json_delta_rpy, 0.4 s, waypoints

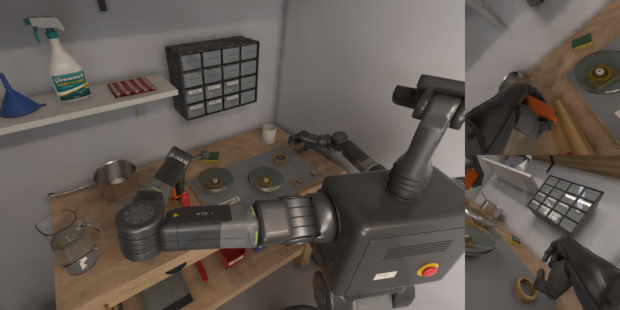R 656 -20 122, 33 59 -74, 37 64 67, 8, tips 18 30 106, 18 63 108, 6 43 74, -10 40 66, -21 39 60. L 414 518 160, 0 0 -100, -92 -40 0, 35, tips 17 -22 124, 20 -73 125, 3 -72 125, -13 -71 121, -28 -87 110. Base. Camera -356 409 836, 81 -11 -58, -14 -99 -1

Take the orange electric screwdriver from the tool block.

{"right": {"position": {"x": -0.3, "y": -0.2, "z": 0.2}, "thumb": {"thumb_x": -0.2, "thumb_y": 0.7, "thumb_z": -0.3}, "index": {"index_x": -0.1, "index_y": -0.1, "index_z": -0.1}, "middle": {"middle_x": 0.0, "middle_y": 0.1, "middle_z": 0.2}, "little": {"little_x": 0.4, "little_y": 0.0, "little_z": -0.3}}, "left": {"position": {"x": 0.0, "y": 0.0, "z": 50.0}, "rotation": {"roll": 0.3, "pitch": -0.2, "yaw": 0.1}, "grip": 0.21, "thumb": {"thumb_x": 2.0, "thumb_y": -43.0, "thumb_z": -19.0}, "index": {"index_x": 0.1, "index_y": 27.9, "index_z": -9.1}, "middle": {"middle_x": 0.7, "middle_y": 13.6, "middle_z": -4.2}, "ring": {"ring_x": 0.6, "ring_y": 5.3, "ring_z": -1.5}, "little": {"little_x": -0.3, "little_y": -0.9, "little_z": 0.1}}, "base": {"forward": -0.3, "left": -0.6, "turn_left": 0.0}}
